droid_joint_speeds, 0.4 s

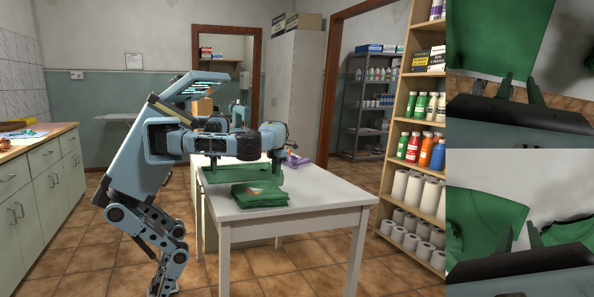R joints 123 38 -88 88 91 -93 50, 575 -220 880, -1 -1 -100, 1 -100 1, 30. L joints 122 -11 -87 106 -89 93 -63, 289 -125 880, 1 1 -100, 0 -100 -1, 30. Torso joints 338. Base. Camera 61 -1280 1291, 22 94 -25, 97 -23 1

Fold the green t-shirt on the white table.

[-0.01, -0.04, 0.00, -0.04, -0.01, 0.01, -0.01, 0.73, -0.01, -0.05, -0.01, -0.04, -0.01, -0.01, 0.01, 0.72, 0.000, 0.000, 0.000, 0.000]
